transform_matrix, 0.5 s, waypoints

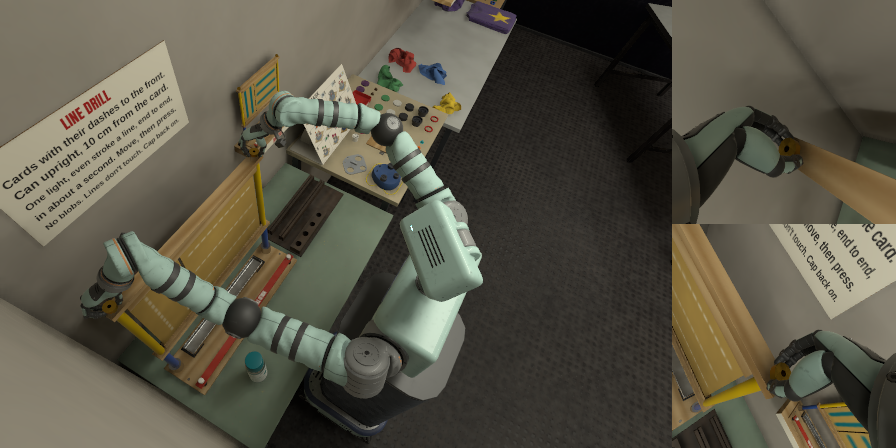R 616 -127 625, 0 0 -100, 91 41 0, 21, tips 12 23 104, 20 56 105, 5 59 105. L 585 431 626, 0 0 -100, -43 -90 0, 21, tips 15 -23 104, 20 -56 105, 5 -57 105. Base. Camera 65 466 1481, 21 -51 -84, -85 -52 10
right matrix: -0.413 0.911 -0.004 0.616 0.911 0.413 0.003 -0.127 0.005 -0.002 -1.000 0.625; gripper: 0.021; thumb: 0.012 0.023 0.104; index: 0.020 0.056 0.105; middle: 0.005 0.059 0.105
left matrix: 0.905 -0.426 0.000 0.585 -0.426 -0.905 -0.003 0.431 0.001 0.003 -1.000 0.626; gripper: 0.021; thumb: 0.015 -0.023 0.104; index: 0.020 -0.056 0.105; middle: 0.005 -0.057 0.105
base: 0.000 0.000 0.000

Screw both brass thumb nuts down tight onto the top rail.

right matrix: 0.653 0.757 -0.006 0.617 0.757 -0.654 0.000 -0.125 -0.004 -0.004 -1.000 0.622; gripper: 0.007; thumb: 0.014 0.029 0.102; index: 0.020 0.053 0.104; middle: 0.005 0.055 0.104
left matrix: -0.019 -1.000 -0.005 0.585 -1.000 0.019 -0.002 0.434 0.002 0.005 -1.000 0.623; gripper: 0.006; thumb: 0.013 -0.031 0.102; index: 0.020 -0.053 0.105; middle: 0.005 -0.053 0.104
base: 0.000 0.000 -0.001
